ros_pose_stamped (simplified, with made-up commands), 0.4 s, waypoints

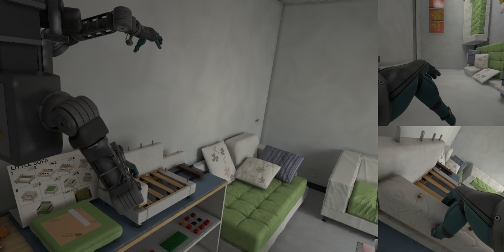R 475 -73 232, 0 4 -100, 98 -19 -1, 52, tips 16 12 124, 20 79 126, 5 80 125, -13 80 122. L 529 -138 911, 67 51 -54, -71 65 -27, 96, tips 15 12 123, 21 -106 124, 4 -106 125, -13 -107 122. Base. Camera -463 -864 864, 87 42 -25, 45 -89 9
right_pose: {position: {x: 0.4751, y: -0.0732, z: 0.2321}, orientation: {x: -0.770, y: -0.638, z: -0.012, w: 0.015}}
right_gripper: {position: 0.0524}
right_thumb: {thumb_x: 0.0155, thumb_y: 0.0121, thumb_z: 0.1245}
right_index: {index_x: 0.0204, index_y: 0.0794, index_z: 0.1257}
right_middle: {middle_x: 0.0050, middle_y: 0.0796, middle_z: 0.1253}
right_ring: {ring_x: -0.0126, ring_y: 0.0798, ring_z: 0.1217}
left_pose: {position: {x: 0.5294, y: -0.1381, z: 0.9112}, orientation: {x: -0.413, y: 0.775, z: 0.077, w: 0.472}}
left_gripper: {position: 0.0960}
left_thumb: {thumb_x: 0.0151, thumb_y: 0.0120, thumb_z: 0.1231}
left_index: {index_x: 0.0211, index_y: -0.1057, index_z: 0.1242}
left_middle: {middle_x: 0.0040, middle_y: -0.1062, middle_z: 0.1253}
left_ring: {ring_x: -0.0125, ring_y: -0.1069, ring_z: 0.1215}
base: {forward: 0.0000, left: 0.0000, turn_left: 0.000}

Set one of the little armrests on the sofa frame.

right_pose: {position: {x: 0.4750, y: -0.0735, z: 0.2042}, orientation: {x: -0.770, y: -0.638, z: -0.013, w: 0.015}}
right_gripper: {position: 0.0368}
right_thumb: {thumb_x: 0.0165, thumb_y: 0.0384, thumb_z: 0.1199}
right_index: {index_x: 0.0199, index_y: 0.0663, index_z: 0.1238}
right_middle: {middle_x: 0.0040, middle_y: 0.0704, middle_z: 0.1237}
right_ring: {ring_x: -0.0122, ring_y: 0.0771, ring_z: 0.1209}
left_pose: {position: {x: 0.5294, y: -0.1384, z: 0.9116}, orientation: {x: -0.413, y: 0.779, z: 0.077, w: 0.466}}
base: {forward: 0.0003, left: 0.0000, turn_left: 0.000}
